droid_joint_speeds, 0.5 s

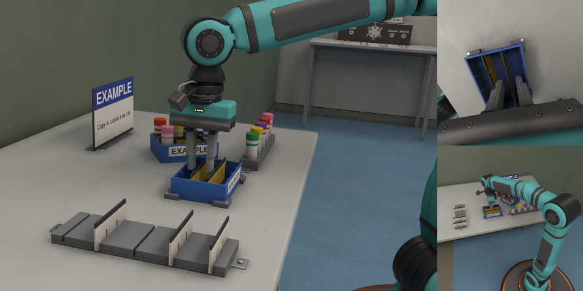R joints -14 -5 112 0 73 115, 576 128 48, 0 0 -100, 98 -18 0, 24. Camera 492 958 342, 6 -95 -29, -100 -8 6

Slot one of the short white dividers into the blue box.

[-0.23, 0.01, -0.07, 0.00, 0.06, 0.23, 0.78]
